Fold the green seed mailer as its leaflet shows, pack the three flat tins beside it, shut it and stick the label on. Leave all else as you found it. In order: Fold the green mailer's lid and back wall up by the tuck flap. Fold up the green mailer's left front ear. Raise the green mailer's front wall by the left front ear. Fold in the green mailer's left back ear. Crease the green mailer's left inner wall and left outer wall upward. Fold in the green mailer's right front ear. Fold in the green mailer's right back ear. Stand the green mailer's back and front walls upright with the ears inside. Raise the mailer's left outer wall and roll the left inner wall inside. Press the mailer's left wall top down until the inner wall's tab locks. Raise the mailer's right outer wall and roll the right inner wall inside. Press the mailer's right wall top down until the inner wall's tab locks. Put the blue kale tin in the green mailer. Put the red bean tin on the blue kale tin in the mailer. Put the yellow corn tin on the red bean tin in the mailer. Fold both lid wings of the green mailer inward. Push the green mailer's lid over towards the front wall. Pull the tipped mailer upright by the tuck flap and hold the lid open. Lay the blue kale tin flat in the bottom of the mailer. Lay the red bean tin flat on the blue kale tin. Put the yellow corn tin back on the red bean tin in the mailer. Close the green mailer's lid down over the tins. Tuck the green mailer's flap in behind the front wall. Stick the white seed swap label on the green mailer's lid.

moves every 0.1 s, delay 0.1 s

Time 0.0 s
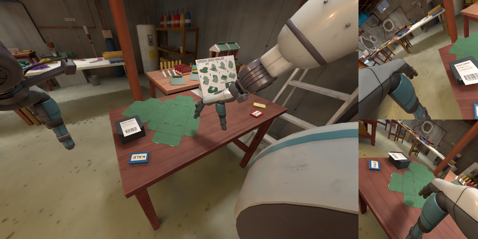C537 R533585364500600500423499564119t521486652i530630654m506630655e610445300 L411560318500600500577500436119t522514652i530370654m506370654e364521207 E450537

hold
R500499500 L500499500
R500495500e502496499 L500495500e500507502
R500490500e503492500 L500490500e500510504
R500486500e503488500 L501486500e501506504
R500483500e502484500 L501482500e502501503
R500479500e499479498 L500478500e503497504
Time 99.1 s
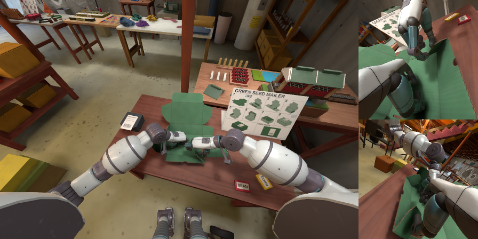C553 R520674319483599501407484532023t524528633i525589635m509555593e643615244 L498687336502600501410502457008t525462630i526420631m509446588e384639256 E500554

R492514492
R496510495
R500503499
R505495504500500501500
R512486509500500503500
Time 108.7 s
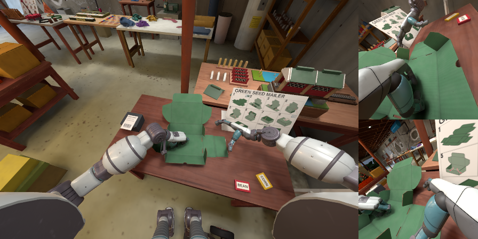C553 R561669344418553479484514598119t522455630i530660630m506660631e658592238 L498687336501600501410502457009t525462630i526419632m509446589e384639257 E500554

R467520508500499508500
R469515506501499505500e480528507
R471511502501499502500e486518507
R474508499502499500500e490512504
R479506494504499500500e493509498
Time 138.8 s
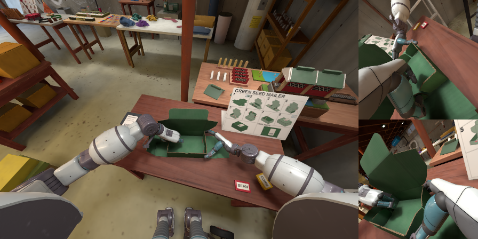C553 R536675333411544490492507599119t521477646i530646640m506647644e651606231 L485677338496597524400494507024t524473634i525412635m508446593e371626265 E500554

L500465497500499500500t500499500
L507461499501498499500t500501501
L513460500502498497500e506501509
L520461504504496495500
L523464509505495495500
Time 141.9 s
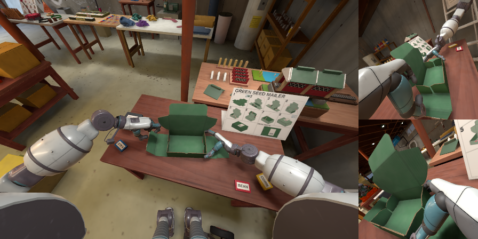C553 R536675333410544490493507599119t521477646i530646640m506648644e651605231 L458650334531595500415527454023t524472633i525412635m509446593e347607238 E500554

L480520498487477489500
L484523502486476491500
L487524503486476491500
L488525504486476491500
L489525505486477491500
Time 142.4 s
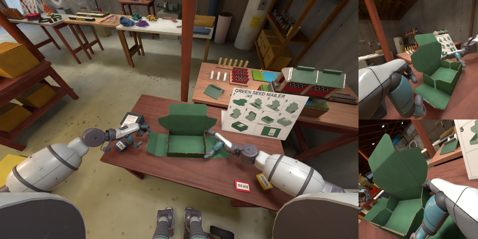C553 R535675332410543490493507599119t521477646i530646640m506648644e651605231 L447661333553585495453524415023t524472633i525412635m509446593e345606219 E500554

L489525506486477491500e517521478
Rt500525506m499482504 L490524506487478492500
L494515503492486496500
L498505501497494499500
hold
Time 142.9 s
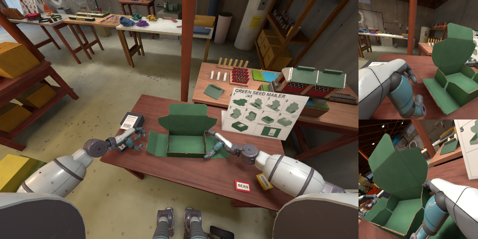C553 R536675332410544491493507599119t521478645i531647640m506648644e651605231 L443671335564576498485509402023t524472633i525412635m509446593e352613211 E500554

hold
L502518502497497499500
L505535503494494497500
L514536502494493498500
L522524501495493499500
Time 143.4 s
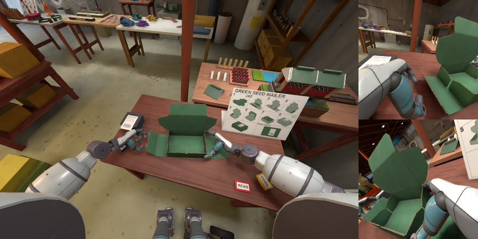C553 R536675332410544491493507599119t521477645i531646640m506648644e651605231 L444678336566575498491505400023t524472633i525412635m509446593e356618210 E500554

L526515500496495500500
L525509499
L523504500499499501500
L520501500
L515496500501500501500
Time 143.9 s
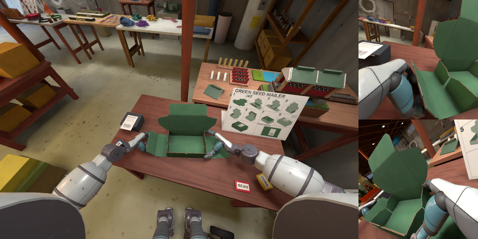C553 R535675332410544490493507599119t521477645i531646640m506648644e651605231 L456686336567574498498499400023t524472633i525412635m509446593e369631208 E500554

L511492499501501500500
Rt500526507i499492503 L508489499502502500500
L507487500502503500500
L507485501504504499500
L508484501506506499500
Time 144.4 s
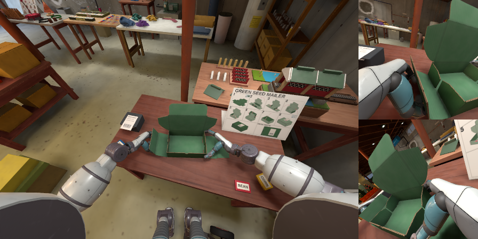C553 R536675332410544490493507599119t521478645i530647640m506648644e651605231 L462682335567574498496501400023t524472633i525412635m509446593e372633209 E500554

L508485500508509498500
L507486500510512497500
L504487501512513497500i500499500e472477523
Rt501526507 L503488502512514497500e475478524
L504489502512514497500e481483522
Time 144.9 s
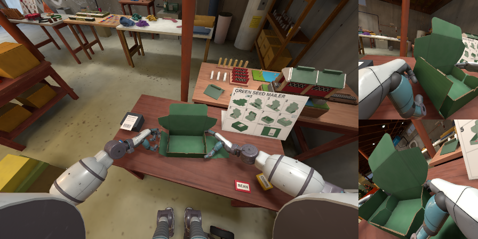C553 R536675332410543490493507599119t521478645i530647639m506648644e651605230 L466673336569573498477520405023t524472633i525411635m509446593e360624219 E500554

L505491502513513498500e492492515
L507494501513513498500e504505507
L508493501513514498500i500500501
L510496499513514499500
L511494500514514499500
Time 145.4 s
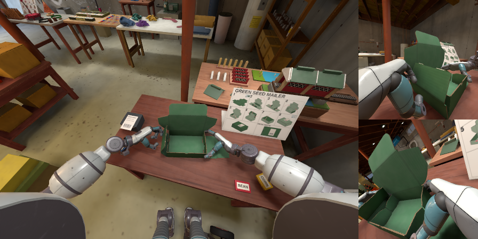C553 R536675332411544490493507599119t522478645i531647639m507648644e651606231 L469669336570571498458539418023t524472633i525411635m509446593e360624223 E500554

L511496500513514499500
L511497501513514500500
L511499501513514501500
L511499500513514501500
L511500500512513501500
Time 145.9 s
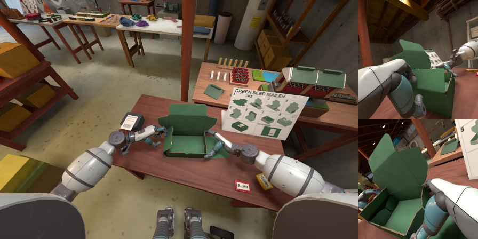C553 R536675332411544490492507599119t521478645i530647639m506648644e651605231 L475667336570571498439558446023t524472633i525411635m509446593e371634227 E500554

L512500500512513502500
L511501501512514502500
L509502502512514502500
L508502502512513502500
L508502501511513503500i500500499
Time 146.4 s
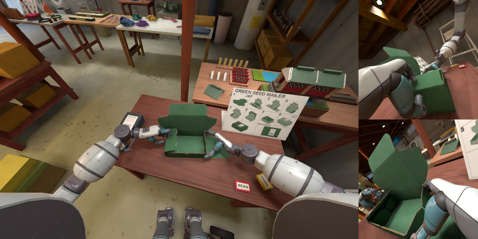C553 R535675332411544490492507599119t521478645i530647639m506648644e651606231 L479667337568573498429565474023t524472633i525411635m509446593e375637235 E500554

L508502497511513503500
L508502495510512503500
Rt502527508i499493503 L505502496506508502500i500500501
hold
L501501500500501500500
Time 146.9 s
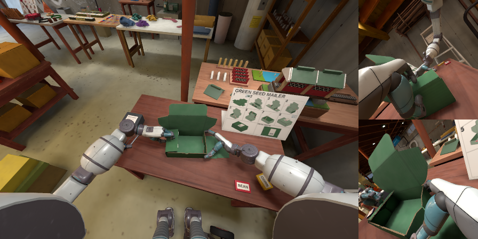C553 R536675332411544490492507599119t521478645i530647639m506648644e651605231 L483668335564577498423564501024t524472633i525411635m509446593e377637243 E500554

hold
Rt501524507i499494502m499484504
Rt501517506i499498501m499487504
R498501500t501511504i499501499m499489503
R498501501t501507503i499502499m499490503
R497501501t501505502i499502499m499491503
Rt501503501i500498501m499492502
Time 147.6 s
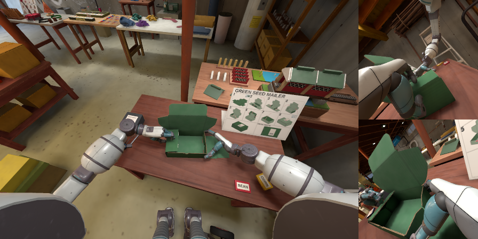C553 R535675332411544490492507599119t522476645i530648638m507648644e651606231 L483668335564577498423564502024t524473633i525411635m509446593e377637243 E500554

R498501500i500497503m499491504 Li500501500
Rt501505502m499492503
Ri500499501
Rt500504502m499495502
Rt500502501i500500499m500498501
R498501500t500500499m500501500
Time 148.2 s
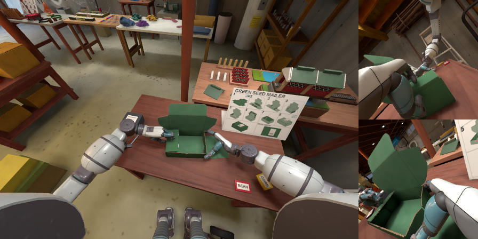C553 R535675333410543490493507599119t521474644i530647640m507647645e651606231 L483668335564577498423564502024t524473633i525411635m509446593e377638243 E500554

Rt500499499i500501499m500501499 Lt500499499
R498500500t500499500i500502499
hold
Rm500499500 Li500501499
Rt501503501
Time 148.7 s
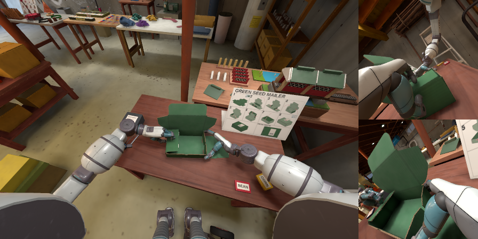C553 R535675332410543490493508599119t520470642i530649638m507650643e651605232 L483668335564577498423564502023t524472633i525411635m509446593e377638243 E500554

Rt502504501
Rt502505502i500499500m500498500 Li500501500
Lt500500501
Rt502504502m500497500 Lt500501500i500499500
L502501500502502505500t500502500e493493508
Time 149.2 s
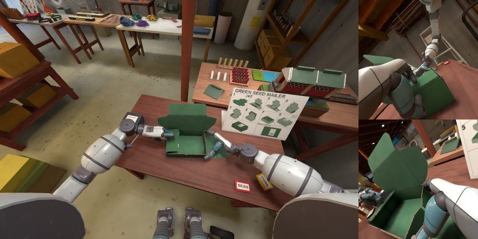C553 R535675332410543490492508599119t521471643i530649638m507650643e651605232 L483668335564577498423564502023t524472633i525411635m509446593e378638243 E500554

Rt502504502m500497501 L504501500503504512500t500502500
L504501502504505516500i500499501
Ri500499501 L503504501504505517500
Rt502504502 L503504501504503517500i499498501
Rm500496501 L502504500503501518500
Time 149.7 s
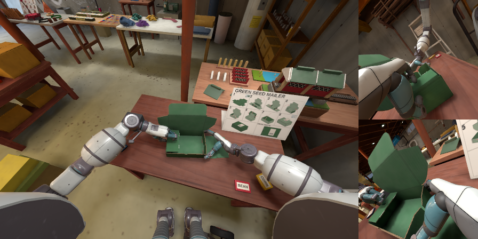C553 R535676333410543490492508599119t521472643i530649638m507649643e651606232 L484670336545590499411544511026t524474633i525410635m509446593e373633252 E500554

Rm500496502 L502504500503500518500
L503504500503500517500
Rt502505503 L502505500502499517500
L502505501502499518500
L502505501502499518500
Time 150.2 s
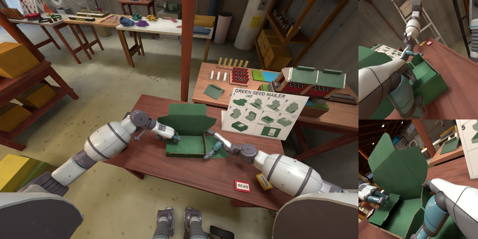C553 R534676333410543490493508599119t522472643i530648639m507649643e651606232 L484672336514599503402513512027t524474633i525409635m509446593e372628262 E500554

L501506500502499518500
Ri500501500 L501507500502499518500
L500507500502499518500
Rt501504501 L500508500502499518500i500501500
L500508501502499517500
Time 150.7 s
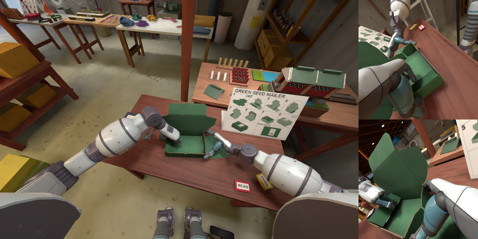C553 R534676333410543490493508599119t522473644i530650639m507649644e651606232 L483676336481598507402481510027t524474633i525409635m509446593e378628273 E500554

Rt500504501i500499500m499496501 L500505501502500512500
hold
hold
hold
Rt499503501 L499502500500500501500t500497500
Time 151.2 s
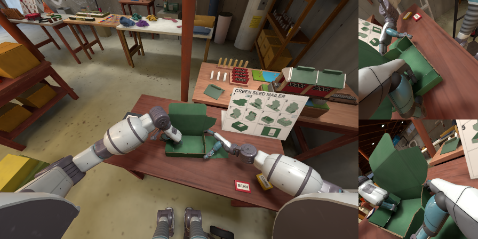C553 R534676333410543490493508599119t523473643i530649639m506649644e651606232 L482677337468594509406467509027t524474633i525409635m509446593e382628278 E500554

L499503501500500502500t500495500
L498504501500500502500
L498503501500500502500t500501500
Rt500502501m500496501 L498503501500500502500t500499499i500504499m500500499
Rt500501501 L499503501501500502500m500500497
